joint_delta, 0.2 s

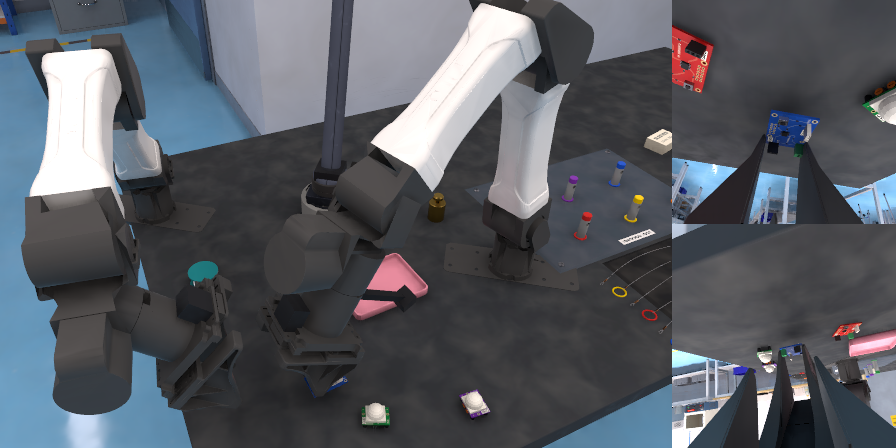R joints 27 40 68 74 43 -94, 406 -18 70, -35 65 -68, -87 -49 -1, 48. L joints 37 9 117 25 84 -11, 353 69 33, 32 -37 -87, 76 65 1, 29. Camera 742 186 590, -76 -18 -62, -23 97 0

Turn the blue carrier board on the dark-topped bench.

R500500500500500500499 L500520490480471435496
